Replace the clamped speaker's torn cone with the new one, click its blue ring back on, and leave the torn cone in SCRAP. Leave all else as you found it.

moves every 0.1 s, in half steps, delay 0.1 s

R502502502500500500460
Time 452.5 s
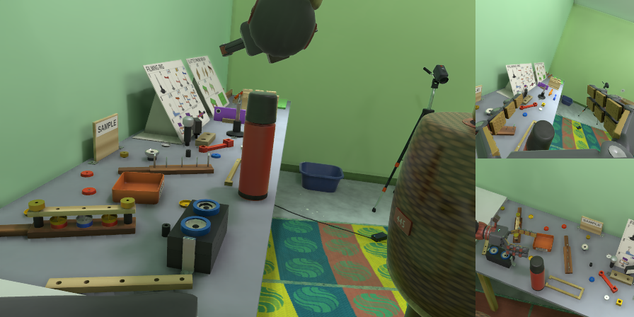C518 R512499440500506600592461502132e556400381

R500504498496500501460
R497510492490502502460
R493516481479504505500
R488524472471508506460
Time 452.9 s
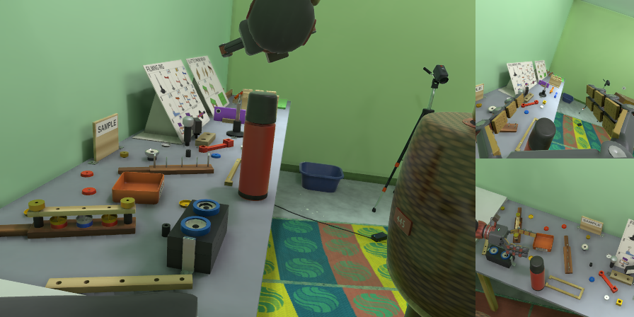C518 R511500439501511599592462503127e556400381

R485530465463508507460
R483536463460508508460
R483536463458508508467
R485538463458510508500
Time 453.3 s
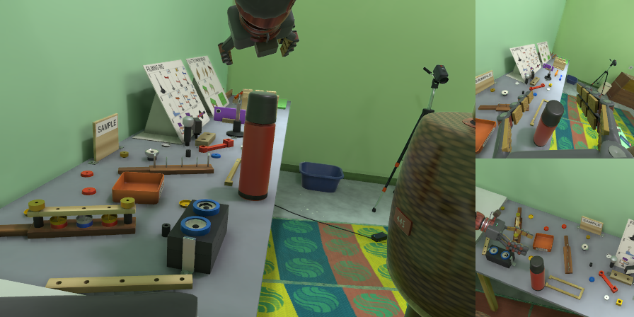C518 R508506432505534594594468507092e560396381

R485538465458510508500
R485540465458508508500
R485540467458508508500
R485540467458508508500
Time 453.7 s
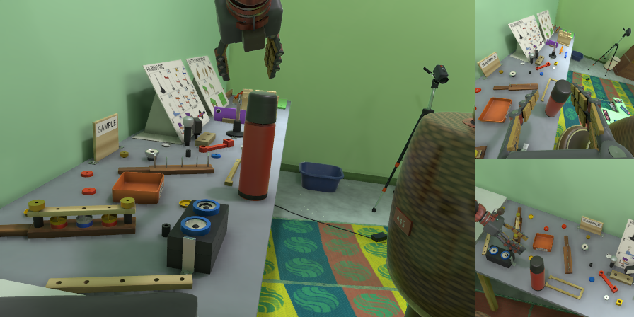C518 R505513425508559580596475509073e563392383

R485540467458508508500
R487542468458508510500
R488544470458510508500
R488546472458510508500
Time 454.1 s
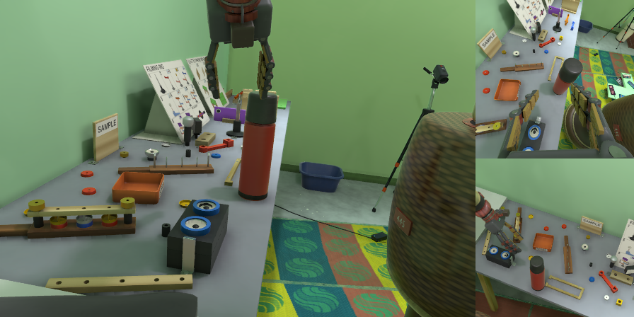C518 R501522418508580560598484509073e565390387

R488548472458508508500
R490548472458508508500
R490548472458508508500
R490550474458508508500
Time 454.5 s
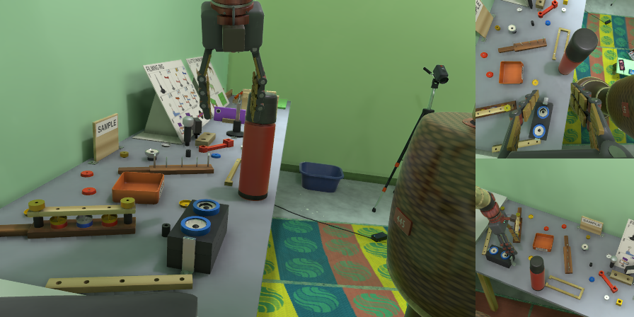C518 R498531412506593535599491506073e565389392

R491550476458508508500
R493548479460508508500
R492540483467508507500
R496530487475506504500
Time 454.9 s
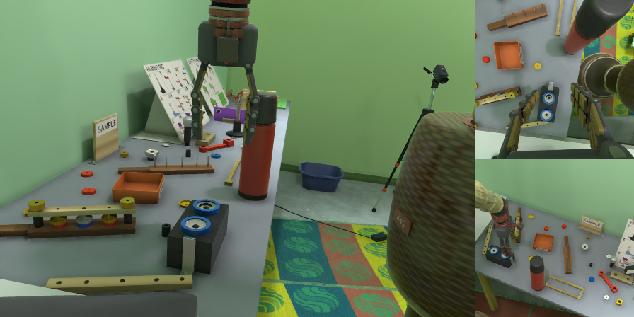C518 R496540407502600509600498502073e562391398

R499518494485502504500
R502510498
hold
hold
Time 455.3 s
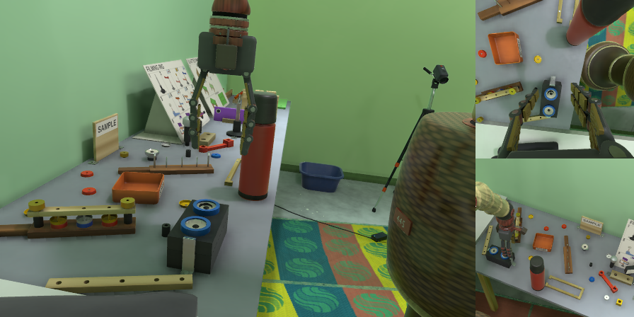C518 R495543406500600500600500500073e560393401

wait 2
R502500500
R504500501
hold
R504502501
hold
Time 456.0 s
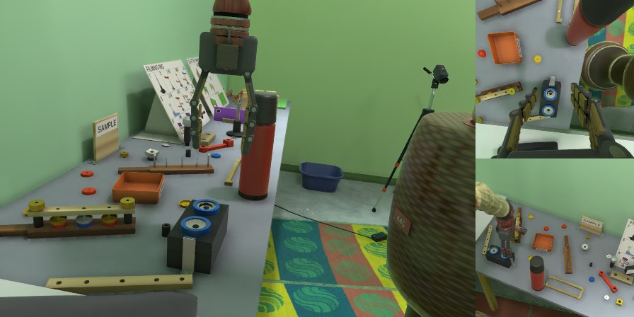C518 R495543406500600500600500500073e560392401

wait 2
R497514492500500500487
R493528479
R487550464
R484562457
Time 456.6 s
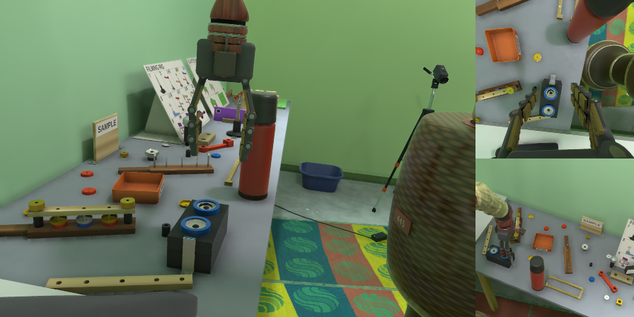C518 R494547403500600500600500500073e558394401

R489566462
R492558473
R498548486
R497538493
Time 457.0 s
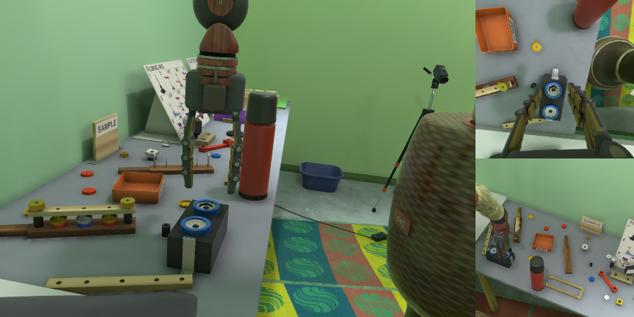C518 R492559396500600500600500500060e550402397

R500524498
hold
hold
R504500503
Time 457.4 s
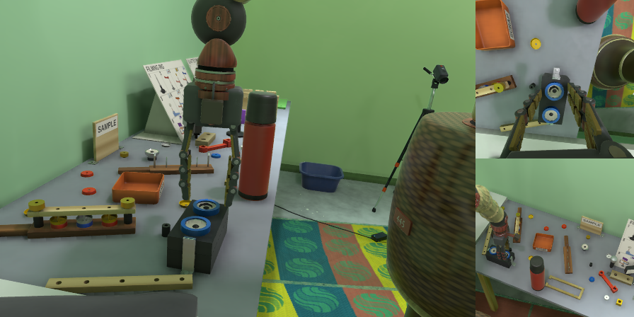C518 R491563395500600500600500500060e547406396

hold
hold
R502510500
R500520498
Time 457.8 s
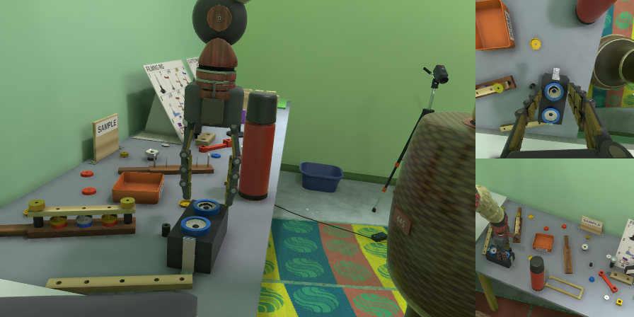C518 R491563396500600500600500500060e547405396

R502524498
R500518500
hold
hold
